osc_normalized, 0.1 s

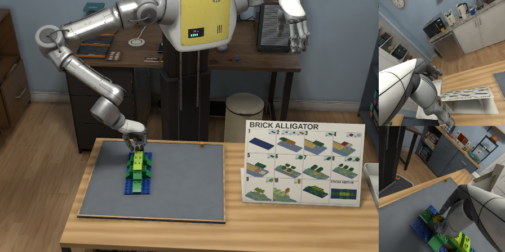R 357 -381 79, 1 2 -100, 8 100 2, 12, tips 15 31 134, 16 70 136, 7 48 75, -11 43 69. L 578 96 552, 0 0 -100, -100 0 0, 104, tips 9 10 133, 25 -112 135, 6 -113 135, -11 -113 131. Base. Camera 1781 -711 1222, -76 29 -58, 36 93 1

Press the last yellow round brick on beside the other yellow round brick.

[0.003, 0.017, 0.041, 0.001, 0.000, 0.028, 0.74, 0.000, 0.000, 0.000, 0.000, 0.000, 0.000, 0.000, 0.000, 0.000, 0.000, 0.000, 0.000, 0.000, 0.000, 0.000, 0.000, 0.000, 0.000, -1.00, 0.000, 0.000, 0.000, 0.000, 0.000, 0.000, 0.000, 0.000, 0.000, 0.000, 0.000, 0.000, 0.000, 0.000, 0.000]
